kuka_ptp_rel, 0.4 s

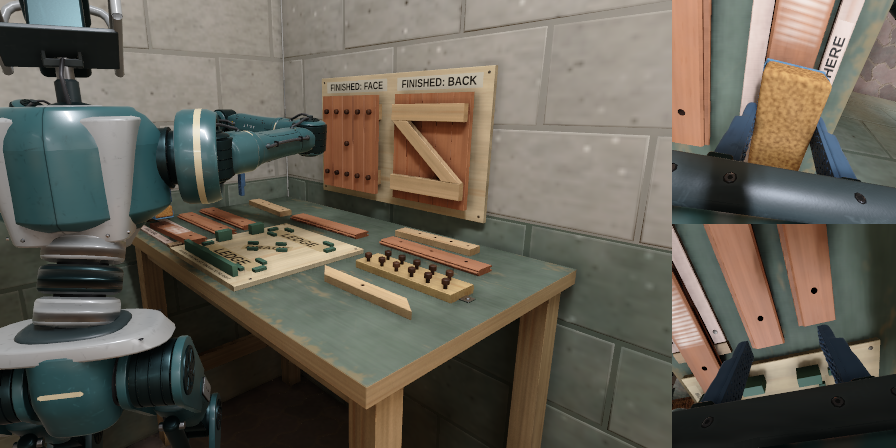R joints 95 49 -86 98 -86 97 20, 477 -240 113, 0 0 -100, 49 -87 -1, 66. L joints 104 -1 -114 60 -66 77 -95, 537 -23 63, 0 1 -100, -50 87 0, 51. Torso joints 311. Base. Camera -855 -307 361, 95 -18 -26, -19 -98 -1

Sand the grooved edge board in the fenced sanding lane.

R: PTP_REL {A1 0.00, A2 0.91, A3 0.02, A4 0.11, A5 0.00, A6 0.08, A7 -0.80}
L: PTP_REL {A1 7.70, A2 -0.75, A3 0.26, A4 12.77, A5 4.20, A6 -1.98, A7 19.64}
L: GRIP(41.1)
